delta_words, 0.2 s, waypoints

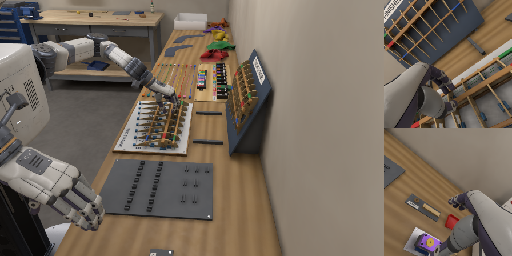R -218 383 327, 0 100 -1, 100 0 -7, 96, tips 15 -12 123, 21 106 124, 4 106 125, -13 107 122, -28 104 102. L -96 573 1041, 14 99 1, -99 14 7, 19, tips 15 -30 125, 24 -64 125, 7 -64 125, -10 -39 64, -21 -39 59. Base. Camera 646, 0 54 84, 100 -1 0

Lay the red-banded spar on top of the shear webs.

R right 0 L up 16 tipaway 0 open 1t500500500i500500500m500500500r500499501l501500501 B500500500
